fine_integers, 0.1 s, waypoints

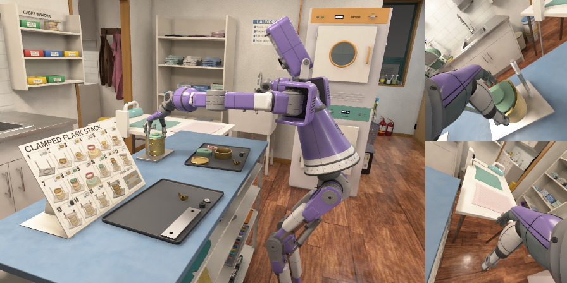R 507 -482 168, 1 2 -100, 95 -30 1, 96, tips 15 -9 124, 24 103 125, 6 103 125, -10 40 66. L 726 273 124, 0 -1 -100, -98 -18 0, 86, tips 15 4 124, 24 -97 125, 6 -97 125, -10 -40 63. Base. Camera -267 1465 536, 46 -84 -28, -87 -49 4
50688,-48162,16815,-25315,-18507,-304,9600,1523,-944,12382,2362,10270,12502,627,10336,12511,-992,4022,6561,72554,27314,12428,24073,-20065,112,8602,1476,365,12439,2362,-9734,12544,607,-9740,12490,-980,-4009,6252,0,0,0

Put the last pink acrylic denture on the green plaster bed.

50690,-48160,16819,-25318,-18506,-304,9600,1535,-944,12430,2368,10273,12500,623,10327,12511,-994,4021,6570,72561,27322,12442,24151,-20131,-12,8615,1479,389,12442,2355,-9763,12541,601,-9796,12488,-981,-4059,6494,-5,24,0
